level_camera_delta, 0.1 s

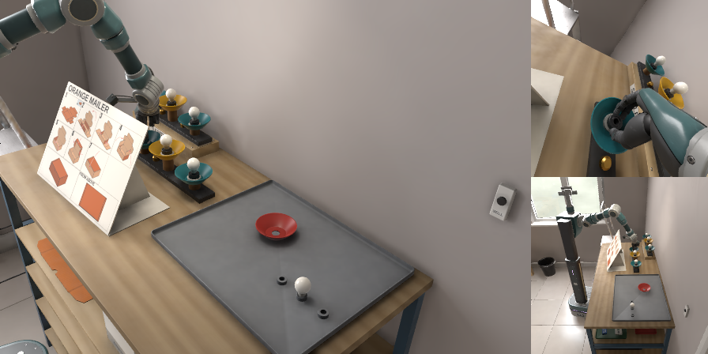R -368 710 1407, -1 100 0, -32 0 95, 23, tips 15 28 124, 24 67 125, 6 65 124, -10 43 56, -22 42 51. Base. Camera 787, 2 52 86, 100 -3 0

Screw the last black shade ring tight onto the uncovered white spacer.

R500499500500503500501t501499500i500501500m500501500r500499500l501500501 B500500500
